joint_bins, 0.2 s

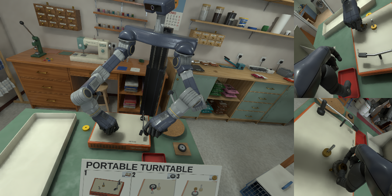R joints 5 67 -44 35 76 -88 -82, 596 -29 66, 1 0 -100, -19 98 0, 8, tips 17 31 106, 18 63 108, 7 45 63, -10 42 56, -22 42 51. L joints 40 58 -46 80 65 -87 -30, 571 209 152, 0 -1 -100, -65 76 -1, 39, tips 15 -10 115, 15 -84 116, 6 -43 74, -10 -40 66, -21 -39 60. Torso joints 570. Base. Camera 1001 256 634, -80 -21 -56, -35 93 14

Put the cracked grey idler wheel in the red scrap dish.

128 128 128 129 128 127 129 0 128 128 128 127 129 129 128 128 128 128 129 127 128 128 128 128 128 128 128 128 128 128 105 128 128 128 128 128 128 128 128 128 128 128 128 128 128 128 128 128 128 128
